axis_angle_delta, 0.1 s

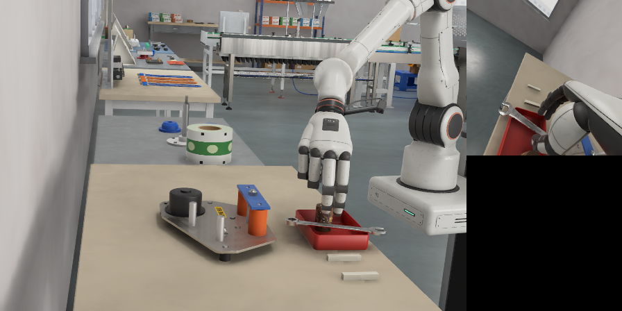R 521 293 939, 3 6 -100, 48 88 6, 46, tips 22 27 177, 33 94 178, 9 94 178, -14 57 94, -30 55 84. Base. Camera 1187 1467 1347, -34 -91 -23, -94 33 6

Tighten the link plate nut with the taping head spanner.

position: -0.1 0.0 -0.1; gripper: 3.4; thumb: 0.0 1.1 0.0; index: 0.0 -0.2 0.0; middle: 0.0 -0.2 0.0; ring: 0.0 0.0 0.0; little: 0.0 0.0 0.0
base: 0.0 0.0 0.0
